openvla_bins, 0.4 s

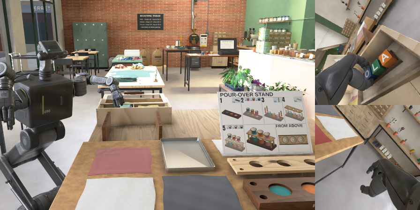R -583 77 1094, 0 96 26, 36 24 -90, 26, tips 16 18 124, 15 75 125, 6 44 74, -10 40 66, -22 39 60. L -253 38 1819, 34 94 9, -8 -7 99, 30, tips 15 -24 124, 24 -68 125, 7 -69 125, -10 -43 56, -22 -42 51. Base. Camera 1391, 0 -97 -26

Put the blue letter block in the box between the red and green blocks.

128 128 128 128 128 128 70 128 128 128 128 128 128 128 128 128 128 128 128 128 128 128 128 128 128 128 128 128 83 126 148 134 129 117 130 129 118 131 128 128 128 128 128 128 128 128 128
